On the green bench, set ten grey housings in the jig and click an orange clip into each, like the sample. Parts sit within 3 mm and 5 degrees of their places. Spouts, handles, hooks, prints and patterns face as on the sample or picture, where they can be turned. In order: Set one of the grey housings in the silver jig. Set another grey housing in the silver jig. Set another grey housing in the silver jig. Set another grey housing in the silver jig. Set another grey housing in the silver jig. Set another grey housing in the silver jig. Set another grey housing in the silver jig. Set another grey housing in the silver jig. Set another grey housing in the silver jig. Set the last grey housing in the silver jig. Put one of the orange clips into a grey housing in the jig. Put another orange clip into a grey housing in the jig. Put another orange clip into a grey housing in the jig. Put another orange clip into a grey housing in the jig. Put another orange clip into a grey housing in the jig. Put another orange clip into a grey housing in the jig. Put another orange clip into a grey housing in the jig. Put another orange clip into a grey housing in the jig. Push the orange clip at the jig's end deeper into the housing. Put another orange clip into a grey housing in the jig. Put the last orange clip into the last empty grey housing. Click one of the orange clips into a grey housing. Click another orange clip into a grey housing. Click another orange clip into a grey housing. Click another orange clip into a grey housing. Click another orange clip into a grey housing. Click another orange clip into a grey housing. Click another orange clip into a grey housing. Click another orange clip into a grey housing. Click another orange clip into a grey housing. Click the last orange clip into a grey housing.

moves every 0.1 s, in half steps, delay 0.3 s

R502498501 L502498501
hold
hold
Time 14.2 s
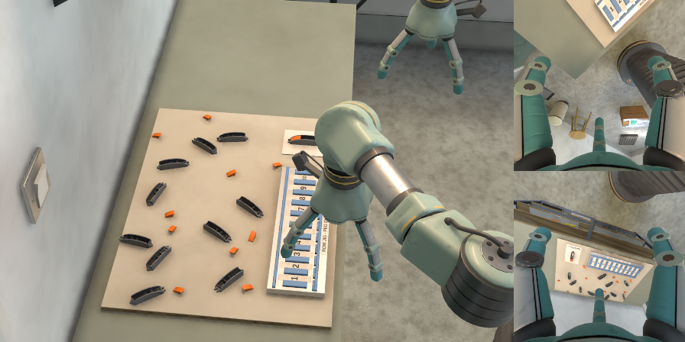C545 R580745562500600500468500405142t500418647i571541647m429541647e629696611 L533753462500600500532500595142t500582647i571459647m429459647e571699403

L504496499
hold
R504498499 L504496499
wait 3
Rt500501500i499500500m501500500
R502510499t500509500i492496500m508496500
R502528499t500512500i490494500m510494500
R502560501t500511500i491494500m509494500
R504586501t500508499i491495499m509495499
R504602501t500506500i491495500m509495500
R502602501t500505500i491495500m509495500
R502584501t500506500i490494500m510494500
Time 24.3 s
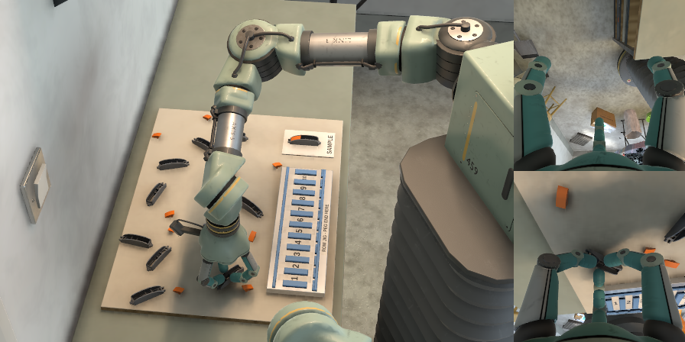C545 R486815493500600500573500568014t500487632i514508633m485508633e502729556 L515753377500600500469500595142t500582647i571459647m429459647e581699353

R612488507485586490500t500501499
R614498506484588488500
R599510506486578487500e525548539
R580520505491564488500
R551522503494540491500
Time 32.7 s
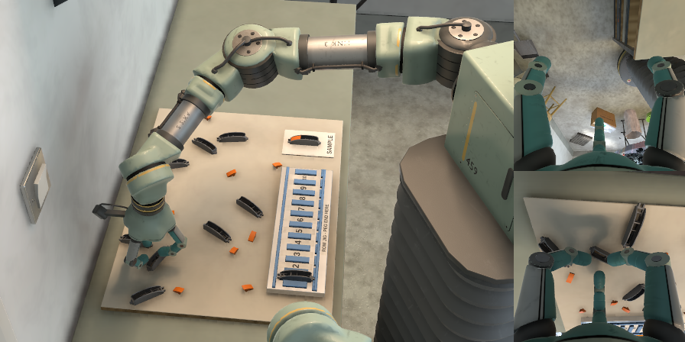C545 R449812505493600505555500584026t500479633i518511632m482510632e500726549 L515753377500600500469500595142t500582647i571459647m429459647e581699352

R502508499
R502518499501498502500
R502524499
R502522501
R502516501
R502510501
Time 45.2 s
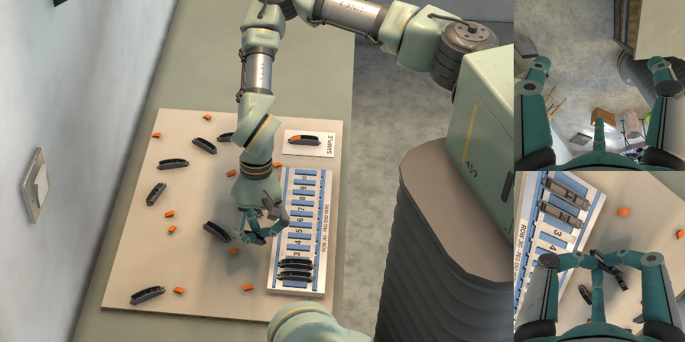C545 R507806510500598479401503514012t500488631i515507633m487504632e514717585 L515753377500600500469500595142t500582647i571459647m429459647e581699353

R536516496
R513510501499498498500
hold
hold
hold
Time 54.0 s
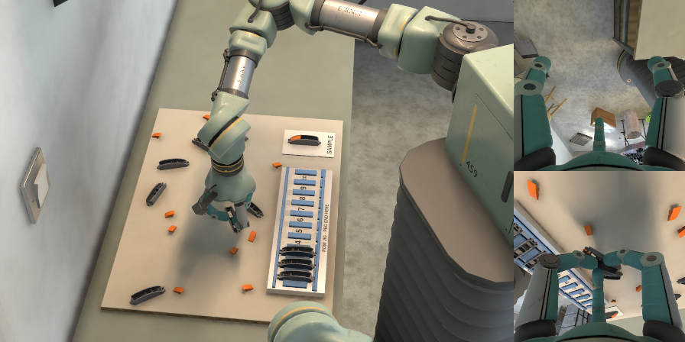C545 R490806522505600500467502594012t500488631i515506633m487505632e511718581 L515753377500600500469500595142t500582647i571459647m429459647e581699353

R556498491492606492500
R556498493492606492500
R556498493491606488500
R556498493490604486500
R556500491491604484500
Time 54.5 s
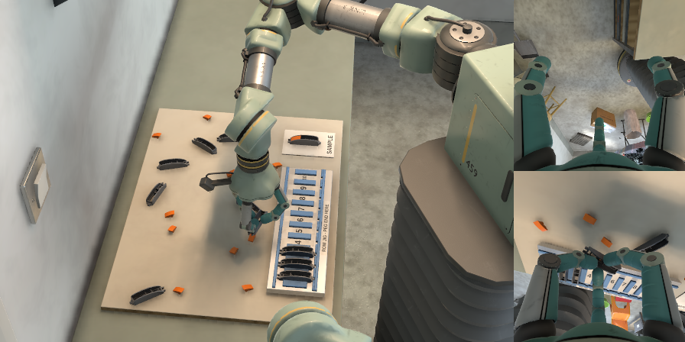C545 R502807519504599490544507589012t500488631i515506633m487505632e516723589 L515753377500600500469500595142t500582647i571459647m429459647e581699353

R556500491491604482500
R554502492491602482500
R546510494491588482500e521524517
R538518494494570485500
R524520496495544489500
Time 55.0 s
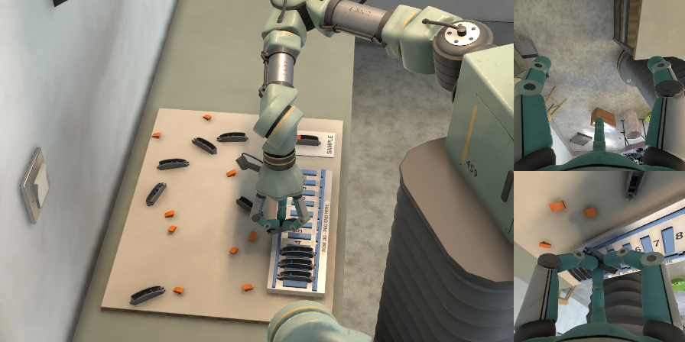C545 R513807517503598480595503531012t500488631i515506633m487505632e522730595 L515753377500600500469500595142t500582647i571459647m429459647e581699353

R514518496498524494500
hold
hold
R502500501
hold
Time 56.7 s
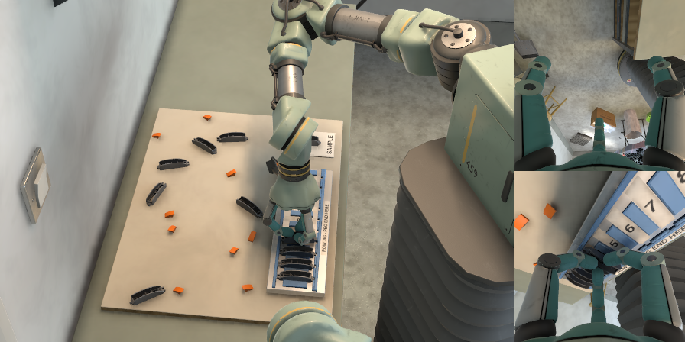C545 R520813516504598480600496497012t500488631i515506633m487505632e523736595 L515753377500600500469500595142t500582647i571459647m429459647e581699353

R503500495522502506500i495499497m505500498
R505500495524500506500t500499500
Ri496500498
R504498499509500502500
Ri495499497
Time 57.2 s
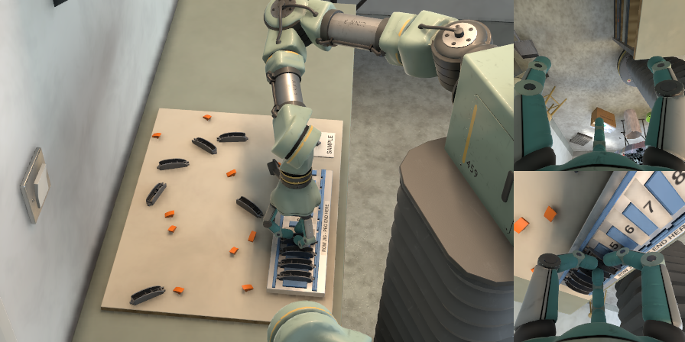C545 R519814515501600491600499496012t500488631i515506633m486505632e520737590 L515753377500600500469500595142t500582647i571459647m429459647e581699353

Rt500501500i494499497m506499497
hold
hold
hold
hold
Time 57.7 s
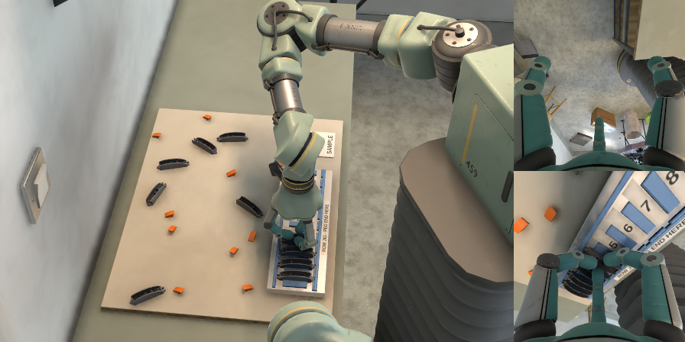C545 R520814515500600497600500496012t500488631i515506633m487505632e516737585 L515753377500600500469500595142t500582647i571459647m429459647e581699353

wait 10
Rt500497501i497500498m503501498
Rt500493501i500503499m499504499
Rt500491502i503504500m496505500
Rm495505500
hold
hold
Rm499501501
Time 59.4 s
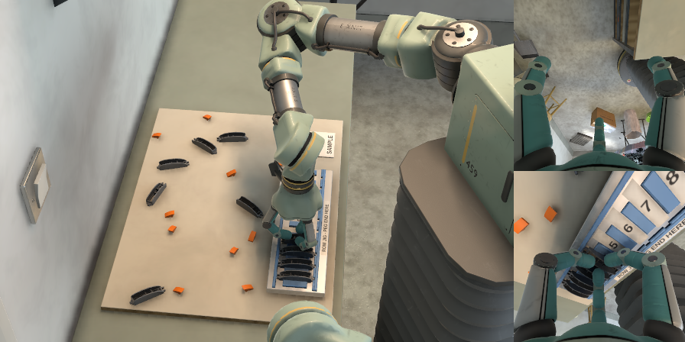C545 R520814515500600497600500496018t500483632i515508632m486508632e516737585 L515753377500600500469500595142t500582647i571459647m429459647e581699353

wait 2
R502496499
R502490499500498500500
R501480502500494500500m499501501
R494472508500478500500
R488468518502456501500m500499500
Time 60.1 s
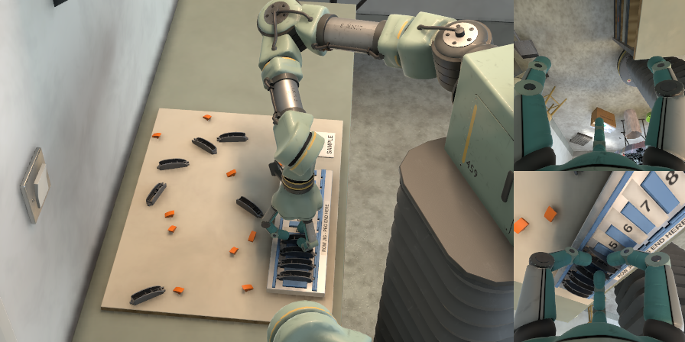C545 R520814515500600497600500496025t500479633i518510633m482510632e516737585 L515753377500600500469500595142t500582647i571459647m429459647e581699353

R480474526502428501500m500499500
R473484532504406501500
R469494538504392499500
R467496540503386497500
R467498540501386498500e503458512
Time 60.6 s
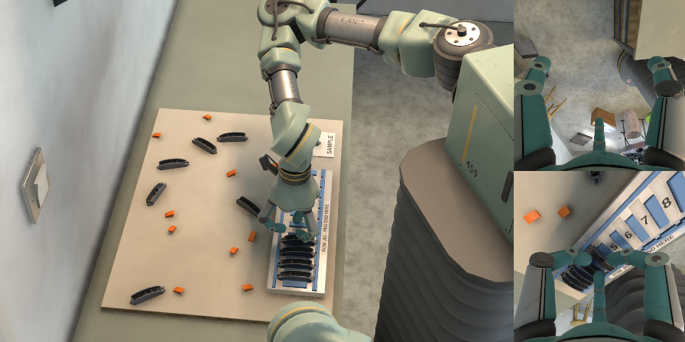C545 R518809517500600497598500518026t500479633i518510633m482510633e516732587 L515753377500600500469500595142t500582647i571459647m429459647e581699353

R465496540501386498500e502458508
R465498540501386498500e502462506
R467496540501384496500e504472505
R467498540500384494500e501472504
R467498540500386494500
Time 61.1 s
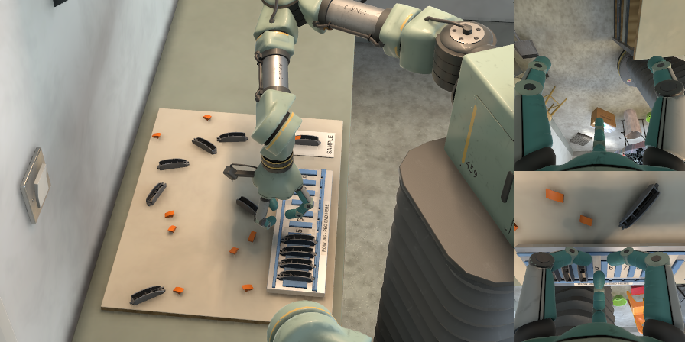C545 R510808526503600501553498585026t500479633i518510633m482510633e518723590 L515753377500600500469500595142t500582647i571459647m429459647e581700353

R467498540500386494500
R469500538500390494500e500488500
R473510532498404494500e501502502
R480518526498424494500e498510499
R488520516499452496500
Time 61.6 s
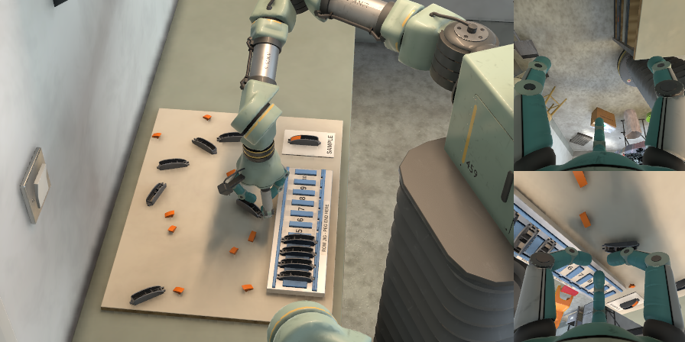C545 R503808535505600504470498595026t500479633i518510633m482510633e519717592 L515753377500600500469500595142t500582647i571459647m429459647e581699353

R496516507
R501508502500492500500
hold
hold
hold
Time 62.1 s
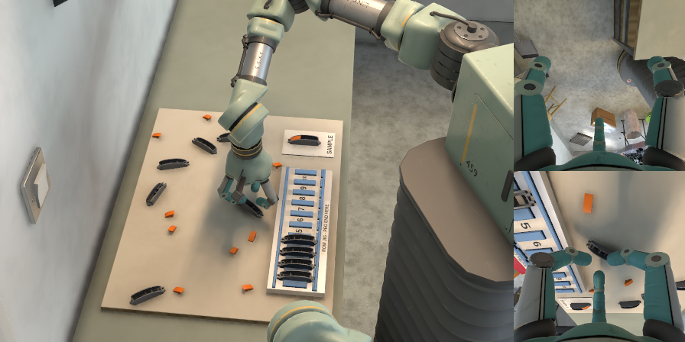C545 R498812540506600506427500568026t500479633i518510633m482510633e519717592 L515753377500600500469500595142t500582647i571459647m429459647e581699353

R502508499
R501518498
R501524498500498500500
R502522499
R502516499
R504510501
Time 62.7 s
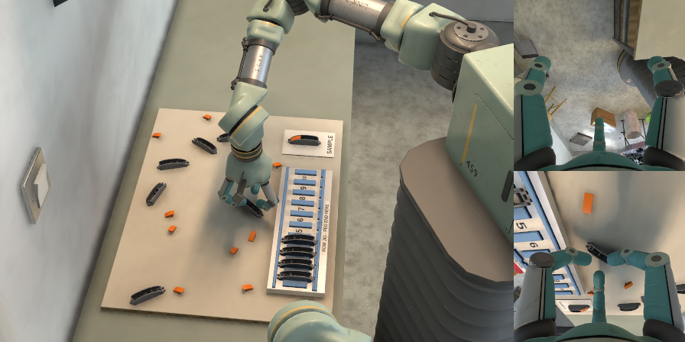C545 R498814540506600506426500567026t500479633i518510633m482510633e519719592 L515753377500600500469500595142t500582647i571459647m429459647e581699353

hold
hold
R502498499
hold
hold
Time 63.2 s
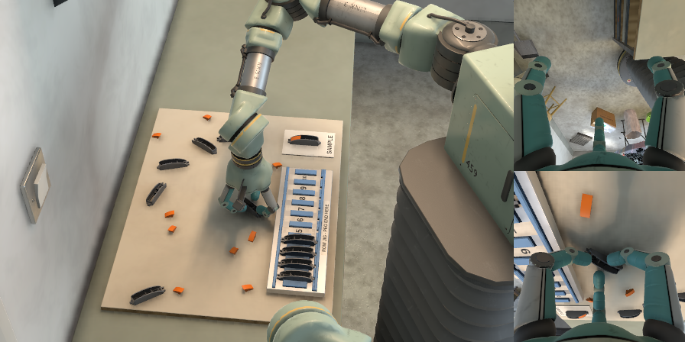C545 R498818540506600506425500567026t500479633i518510633m482510633e518721591 L515753377500600500469500595142t500582647i571459647m429459647e581699353

Rt500505500i496498500m505498500
hold
Rt500505500i496498500m505498500
R502494499t500504500i496497500m505497500
R502480499500502500500t500504500i498499500m502499500
R504464499501506502500t500504500i500500499m500500499
R507444496501520502500t500500499i496499498m504499497
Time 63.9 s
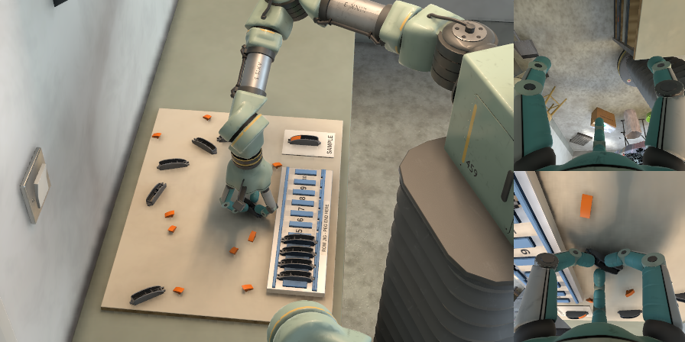C545 R498818540506600506425500567017t500484633i515508633m486508633e518721591 L515753377500600500469500595142t500582647i571459647m429459647e581699353

R515438494499538502500t500501498i494497496m507497496
R522448488497562503500t500500498m507497496
R528468482495582504500
R532486479492596502500
R534496478492602500500
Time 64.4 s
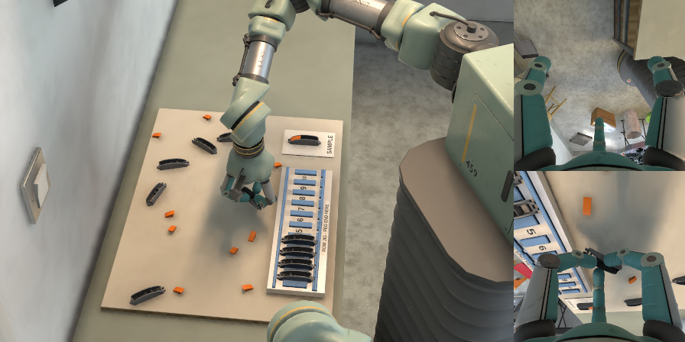C545 R499809539506600505436500577013t500487632i515507633m486506633e520717593 L515753377500600500469500595142t500582647i571459647m429459647e581699353

R534498480493604498500
R534498478493604498500
R534498478493604496500e511516511
R534498478492602494500
R534498478492602492500
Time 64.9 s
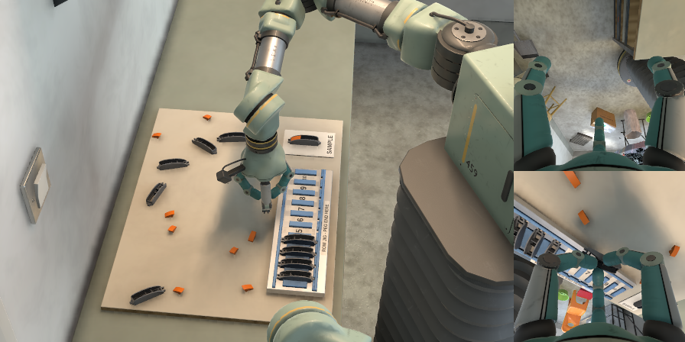C545 R506806534505600496502504600013t500488631i515506633m487505633e524721598 L515753377500600500469500595142t500582647i571459647m429459647e581699353

R535498478491602490500
R534498478492604488500
R534498478491602484500
R534498478491602482500
R532502479491598482500
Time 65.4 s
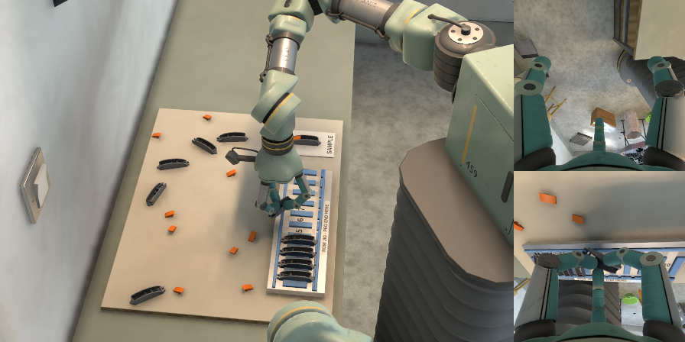C545 R513806529504599487572507569013t500488631i515506633m487505633e527725601 L515753377500600500469500595142t500582647i571459647m429459647e581699353

R530510481491586484500e506516500
R522518484494570487500e502516501
R516520489495544491500
R509518495498524494500
R504512499
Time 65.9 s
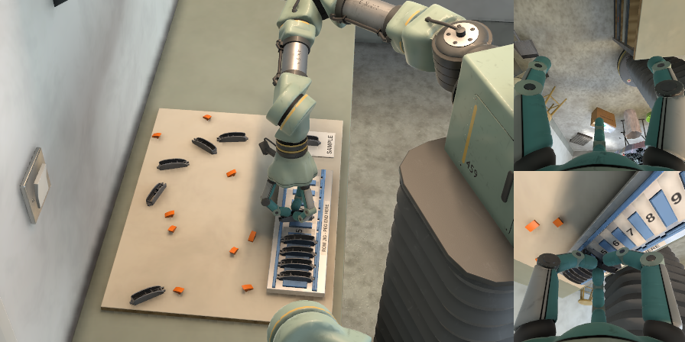C545 R519808524503597478600498505013t500488631i515506633m487505633e531729603 L515753377500600500469500595142t500582647i571459647m429459647e581699353

R502504499500502500500
hold
hold
hold
hold
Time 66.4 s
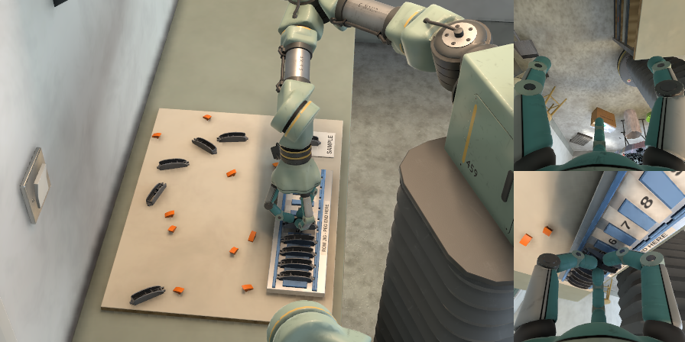C545 R520811523503597476599494490013t500488631i515506633m487505633e531732603 L515753377500600500469500595142t500582647i571459647m429459647e581699353

R502502499506498498500
R503504497510496499500
R503506497
R501506498
R500506500502500499500
R501504502504500501500
R502502501511500503500
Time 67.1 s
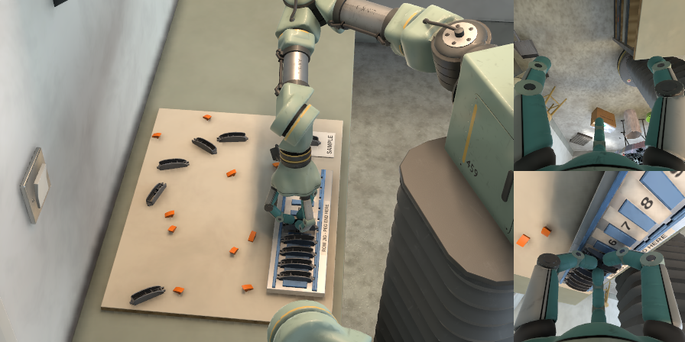C545 R520812523504598480599494491013t500488631i515506633m487505633e529732601 L515753377500600500469500595142t500582647i571459647m429459647e581699353

R503502497520500505500
R503500495524500506500
R502500493524500506500
hold
hold
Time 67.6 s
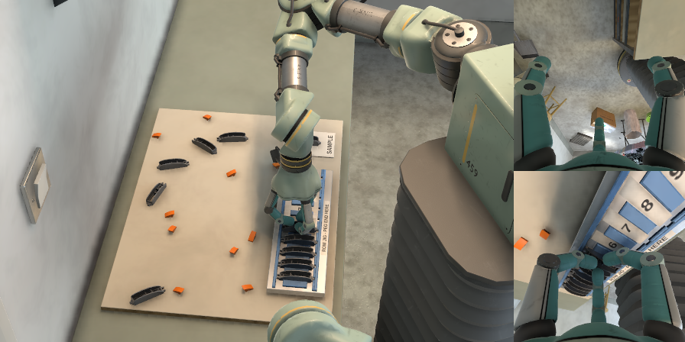C545 R520813523503599486600496491012t500488631i515506633m487505633e526733598 L515752377500600500469500595142t500582647i571459647m429459647e581699353

hold
hold
hold
hold
hold
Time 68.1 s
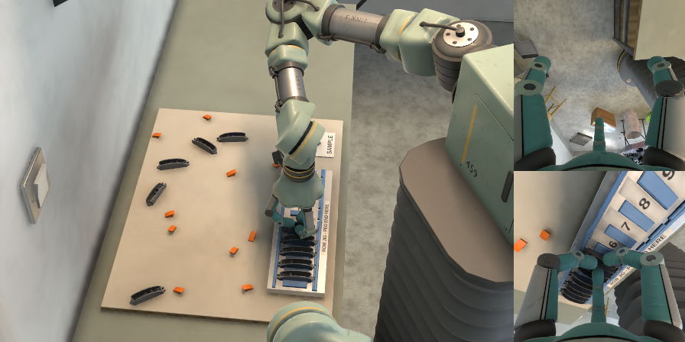C545 R520814523500600497600499491012t500488631i515506633m487505633e521734592 L515753377500600500469500595142t500582647i571459647m429459647e581699353

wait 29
Rm506499497
Rt500498501i496501498m503501498
Rt500494501i500503499m498503499
Rt500492502i503505500m496505500
Rm495505500
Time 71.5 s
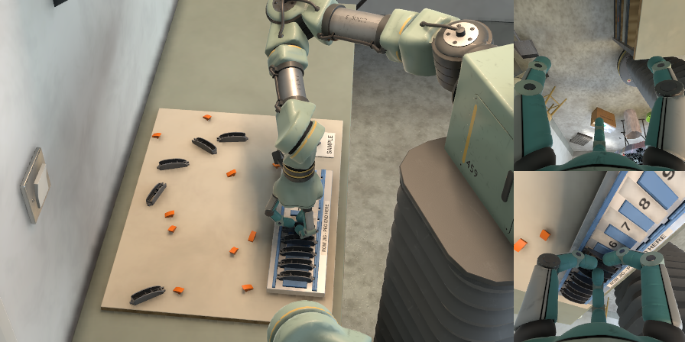C545 R520814523500600496600499491012t500488631i515506633m487505633e521734592 L515753377500600500469500595142t500582647i571459647m429459647e581699353

hold
Rm498501500
Rm499501501
hold
Rm499501501
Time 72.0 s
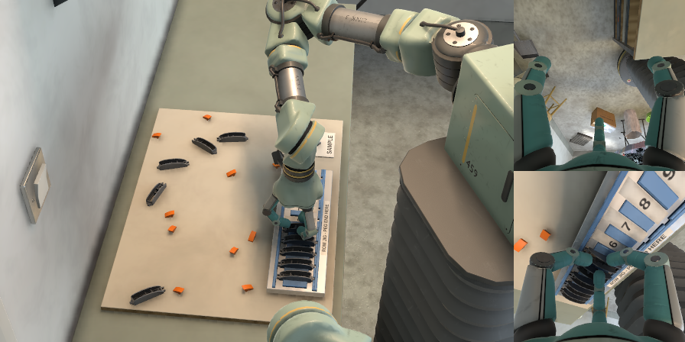C545 R520814523500600496600499491024t500480633i518510633m483510632e521734592 L515753377500600500469500595142t500582647i571459647m429459647e581699353

R502496499
R501490502
R495480504500506500500
R476472513500522500500
R450468522502540501500
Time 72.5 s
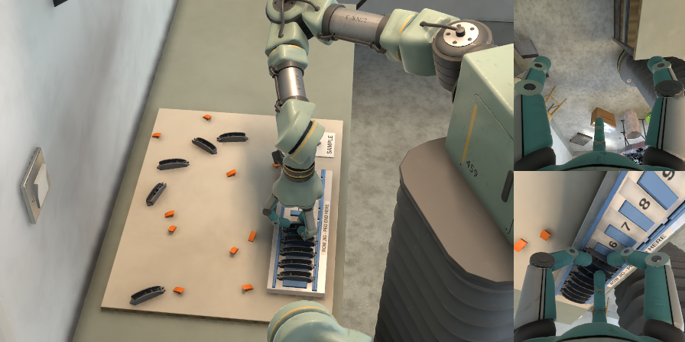C545 R520813523500600496600499491025t500479633i518511633m483510632e521734592 L515753377500600500469500595142t500582647i571459647m429459647e581699353

R415476538502566501500
R389484549502584501500
R375494557502598501500
R369496558501602504500
R368498557501602504500
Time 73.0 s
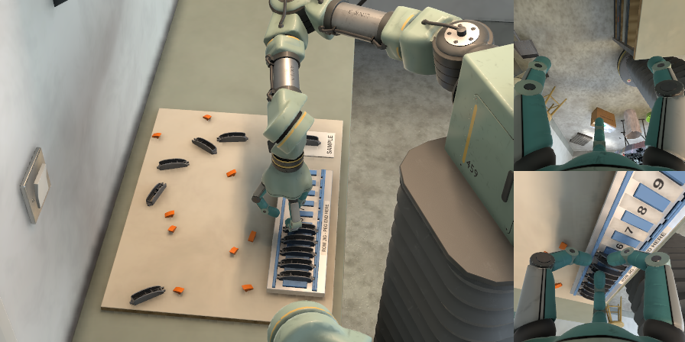C545 R513809526499600497596500471026t500479633i518511633m482511633e522731595 L515753377500600500469500595142t500582647i571459647m429459647e581699353

R366496557500602506500e485500483
R368496557500602506500
R366496557500602506500
R368498557500602506500
R374502555500598506500
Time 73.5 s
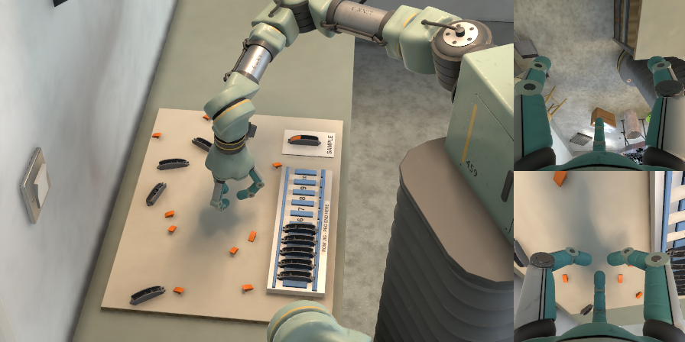C545 R484808539497600500549501413026t500479633i518511633m482511633e523731596 L515753377500600500469500595142t500582647i571459647m429459647e581699353

R391508548498584507500
R415516538498566507500
R449518524500540506500
R476516513501520504500
hold
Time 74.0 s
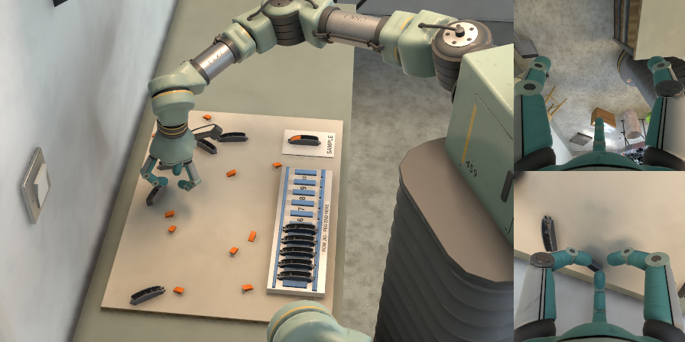C545 R455809551494600502477501403026t500479633i518511633m482511633e517733587 L515753377500600500469500595142t500582647i571459647m429459647e581699353

R500502500501502502500
hold
hold
hold
hold
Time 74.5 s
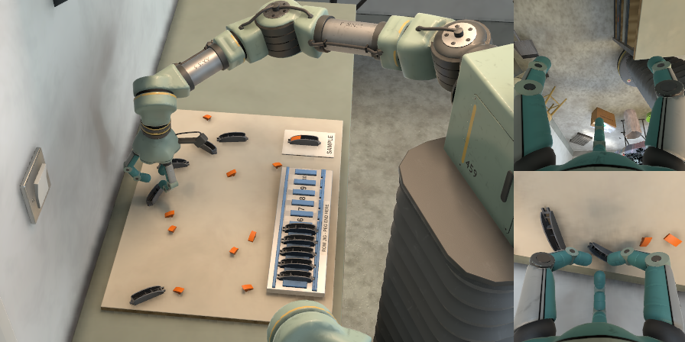C545 R448812554492600503459500409026t500479633i518511633m482511633e515736583 L515752377500600500469500595142t500582647i571459647m429459647e581699353

R504496499
hold
hold
R504496499
R504496499
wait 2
R502506499
R502516499
R501524498
R502524499
R502516499
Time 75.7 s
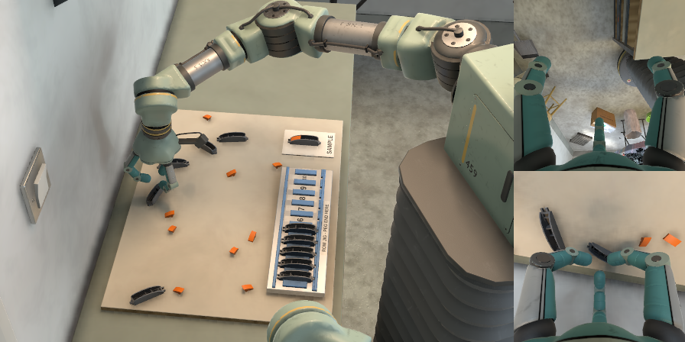C545 R448812554492600503459500409026t500479633i518511633m482511633e515736583 L515753377500600500469500595142t500582647i571459647m429459647e581699353

R502510499
hold
hold
hold
R502496499500498500500t500504500i496498500m504498500
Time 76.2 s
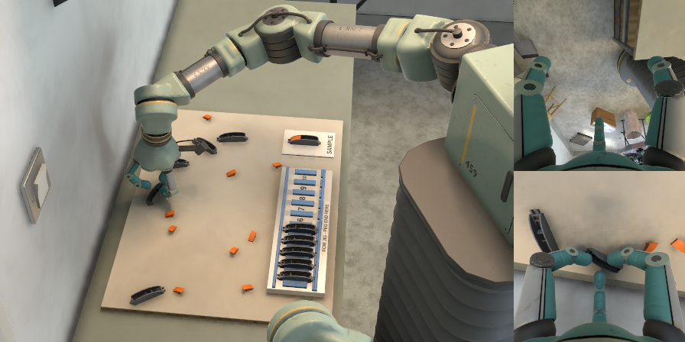C545 R448817554492600503459500409026t500479633i518511633m482511633e515739582 L515753377500600500469500595142t500582647i571459647m429459647e581699353

Rt500505500i495497500m504497500
Rt500505500m504497500
R504494501t500504500i495497500m505497500
R504480501t500504500i495497500m505497500
R510464499500496500500t500504500i499500499m500500499
R529444492500482500500t500500499i496499497m504499497
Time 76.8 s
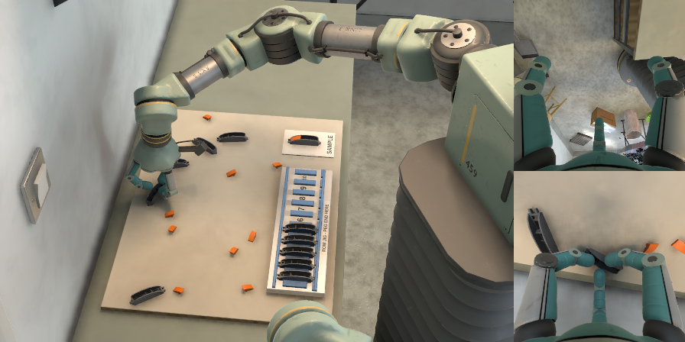C545 R448818554492600503460500408017t500484633i514508633m485509633e514739581 L515753377500600500469500595142t500582647i571459647m429459647e581699353

R554436483498462499500t500501498i494498495m506498495
R588448474495438495500t500500498
R613468467493418496500
R633488462493404496500
R638494460491398498500
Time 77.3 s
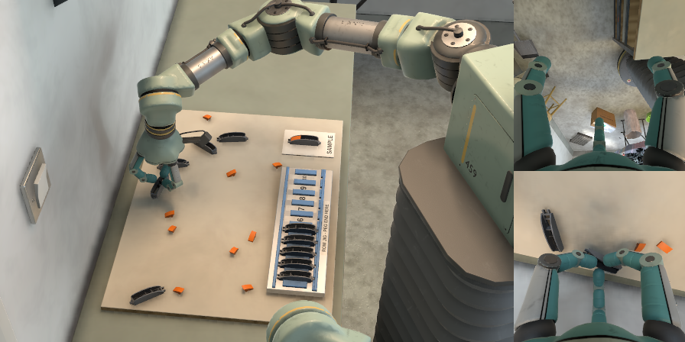C545 R452810553492600502469500405014t500487632i514507633m485507633e516735586 L514753377500600500469500595142t500582647i571459647m429459647e581699353

R640498458489398499500
R640498458488398501500
R640498458486400504500
R640498458485400506500e536488534
R638498458484400509500
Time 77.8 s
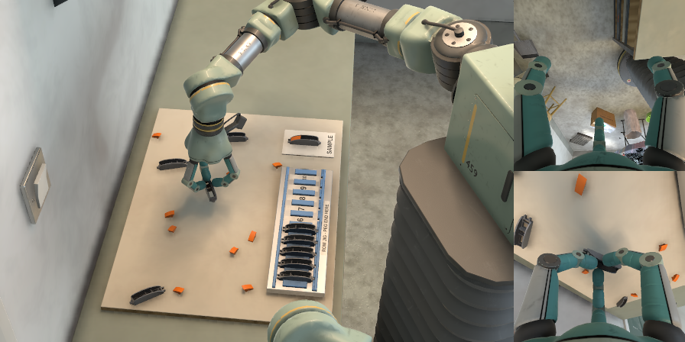C545 R479806544496600493536495407013t500488631i514506633m485506633e527731600 L515752377500600500469500595142t500582647i571459647m429459647e581699353

R634500459484402511500
R617510466487416512500
R596518472488434509500
R559522482491458506500
R530518490495478504500
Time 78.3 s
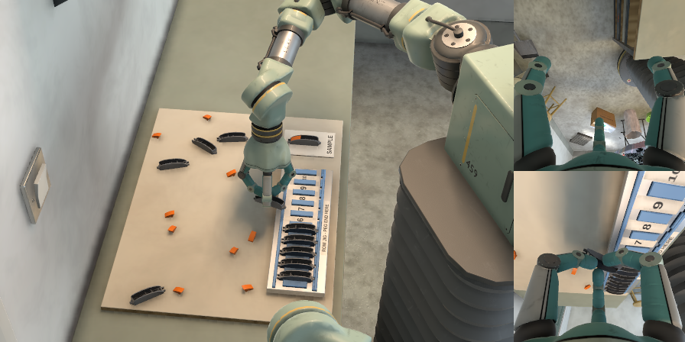C545 R508806535500598481590491458013t500488631i514506633m485506633e536729608 L515753377500600500469500595142t500582647i571459647m429459647e581699353

R512510497498492501500
hold
hold
R502498499
hold
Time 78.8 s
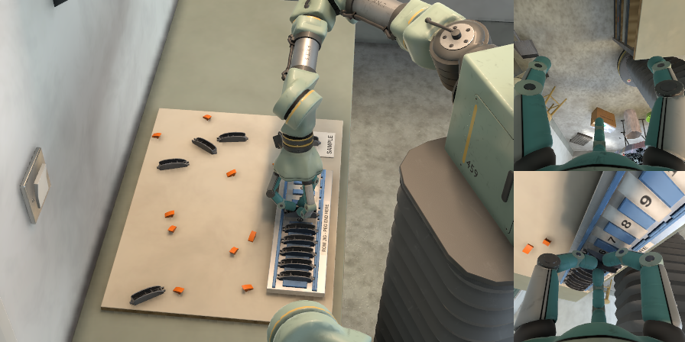C545 R521811531503597475599495490013t500488631i514506633m485506633e538731609 L515753377500600500469500595142t500582647i571459647m429459647e581699353

hold
hold
R500498500
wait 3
R502498499
hold
hold
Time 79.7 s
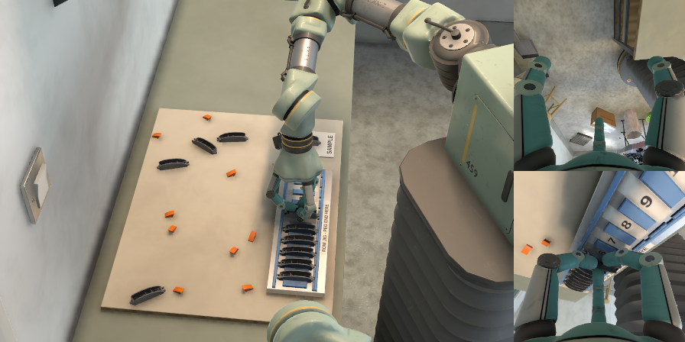C545 R521811530503597475599494490013t500488631i514506633m485506633e538731609 L515753377500600500469500595142t500582647i571459647m429459647e581699353

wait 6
R500502500501502496500
R500506500500504492500
R500508500
R502508501
R501506502
R501504504504500501500
R502502499511500503500
